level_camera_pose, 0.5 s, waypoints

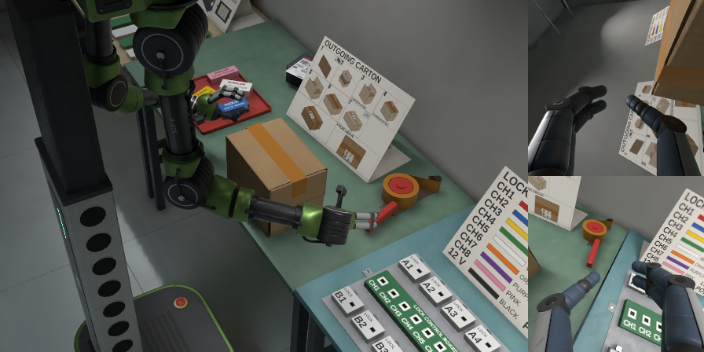R 270 1310 1221, 67 51 54, 74 -39 -55, 44, tips 0 -31 145, 12 30 146, -12 30 147. L -52 1270 1645, 90 -37 -24, 36 93 -7, 26, tips 0 22 146, 12 -21 147, -12 -21 147. Base. Camera 1513, 1 69 72, 100 -1 0
R567828555567551554574461445044t500500500i500500500m500500500 L487818661590463476536593493026t500500500i500500500m500500500 B500500500

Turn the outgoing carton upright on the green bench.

R544835571554510584551417477044 L487831661596484479511597479026
